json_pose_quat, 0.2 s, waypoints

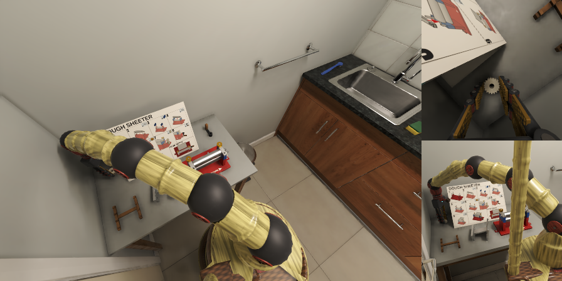R 573 566 895, -3 -6 -100, -91 42 0, 37. Base. Camera 48 178 1731, 54 -18 -82, -31 -95 1
{"arm": {"position": [0.573, 0.566, 0.895], "rotation": [0.028, 0.540, -0.841, 0.019], "gripper": 0.037}, "base": [0.000, 0.000, 0.000]}

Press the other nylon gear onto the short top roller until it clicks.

{"arm": {"position": [0.565, 0.572, 0.940], "gripper": 0.028}}
